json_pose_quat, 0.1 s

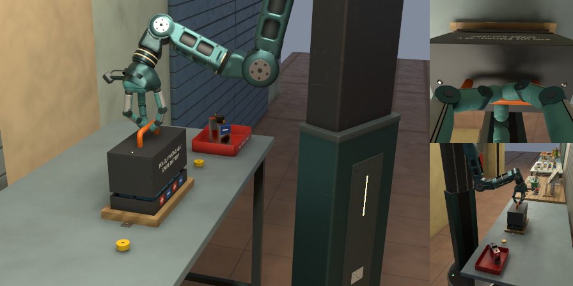R 307 269 990, -5 -1 -100, 2 -100 1, 6, tips 0 -7 146, 7 4 147, -17 10 152. Base. Camera -842 1039 1450, 71 -62 -35, -66 -75 0
{"arm": {"position": [0.307, 0.269, 0.990], "rotation": [0.003, 1.000, 0.011, -0.026], "gripper": 0.006, "thumb": [0.000, -0.007, 0.146], "index": [0.007, 0.004, 0.147], "middle": [-0.017, 0.010, 0.152]}, "base": [0.000, 0.000, 0.000]}

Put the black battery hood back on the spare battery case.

{"arm": {"position": [0.307, 0.267, 0.984], "gripper": 0.009, "thumb": [0.000, 0.005, 0.138], "index": [-0.014, -0.008, 0.130], "middle": [0.015, -0.009, 0.127]}}
